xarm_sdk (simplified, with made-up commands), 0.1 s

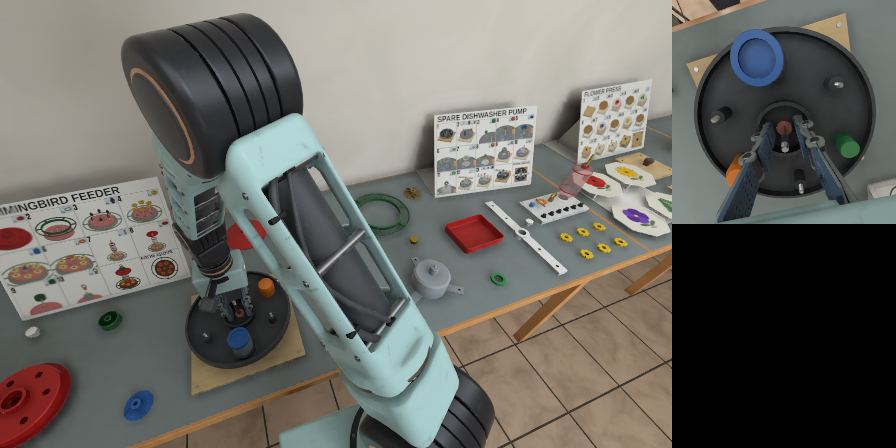R 402 228 80, -1 0 -100, -1 100 0, 31. Base. Camera -3 110 728, 67 -22 -71, -31 -95 0
arm.set_servo_cartesian([401.9, 227.8, 79.7, 180.0, -0.4, -179.2])
arm.set_gripper_position(189)
base.move(0.0, 0.0, 0.0)

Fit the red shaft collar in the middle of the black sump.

arm.set_servo_cartesian([401.9, 227.8, 92.7, 180.0, -0.4, -179.1])
base.move(0.1, 0.2, 0.0)
